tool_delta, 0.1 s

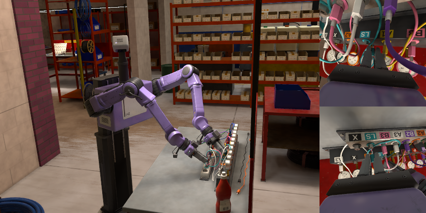R 204 775 1570, 76 65 -2, 4 -2 100, 13. L 319 757 1620, 57 64 -52, 67 0 74, 13. Base. Camera 859, -1 29 96, 100 5 0

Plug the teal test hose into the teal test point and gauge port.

R504500502500500500487 L494481499500500500487 B500500500
